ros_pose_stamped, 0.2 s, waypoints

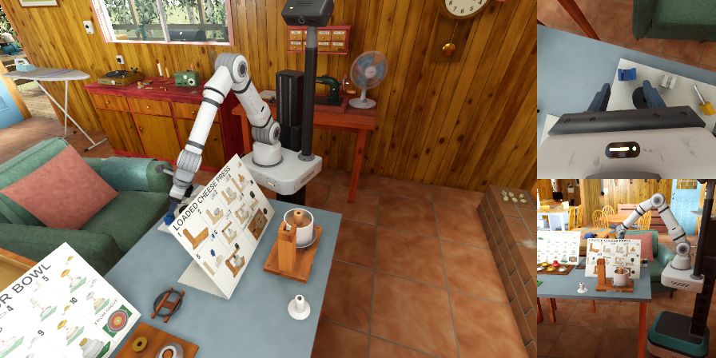R 618 -1 113, 29 -36 -89, -77 -64 0, 58. Base. Camera 980 810 789, -61 -54 -58, -64 77 -4
pose: {position: {x: 0.6180, y: -0.0008, z: 0.1130}, orientation: {x: 0.879, y: -0.414, z: 0.214, w: 0.102}}
gripper: {position: 0.0584}
base: {forward: 0.0000, left: 0.0000, turn_left: 0.000}

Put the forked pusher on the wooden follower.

pose: {position: {x: 0.6211, y: -0.0046, z: 0.1044}, orientation: {x: 0.874, y: -0.422, z: 0.216, w: 0.107}}
